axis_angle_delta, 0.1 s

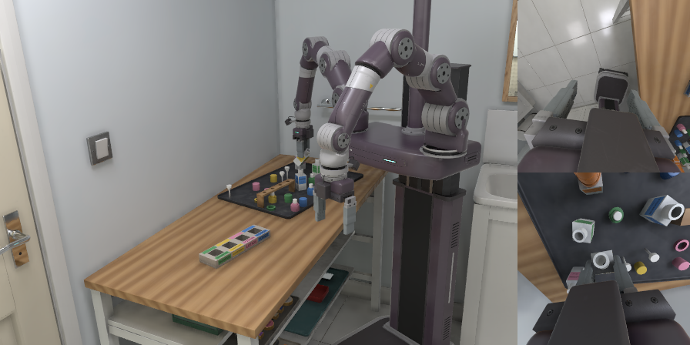R -53 -581 121, -1 -1 -100, 95 31 -1, 36. L 481 172 213, 0 0 -100, 0 -100 0, 94. Base. Camera 1270 996 742, -53 -78 -32, -81 58 -5

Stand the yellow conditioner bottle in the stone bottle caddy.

right position: 5.5 1.0 1.9; rotation: 0.02 -0.02 1.00 21.5; gripper: 3.1
left position: 0.1 0.0 0.0; rotation: -0.88 0.47 -0.07 0.1
base: 0.0 0.0 0.0
